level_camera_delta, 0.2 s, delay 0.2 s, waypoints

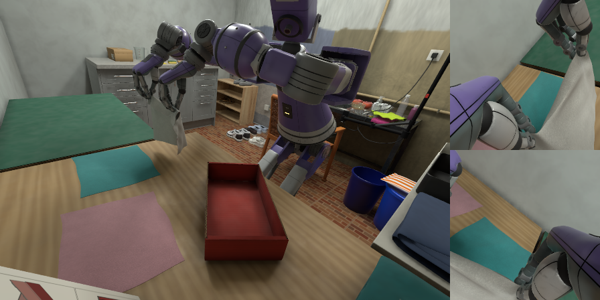R -258 193 749, 1 100 0, -74 1 -67, 0, tips 12 38 124, 21 49 125, 4 51 126, -13 47 122. L -144 191 635, 0 100 0, 97 -1 23, 0, tips 14 -39 125, 20 -52 126, 3 -50 125, -13 -47 121. Base. Camera 406, 4 46 89, 100 -8 0

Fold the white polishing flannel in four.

R472500475500500501500t505520493i499489496m501492496r500500500 L470500473500500500500t502479492i499514494m501505497r500500500 B501501500
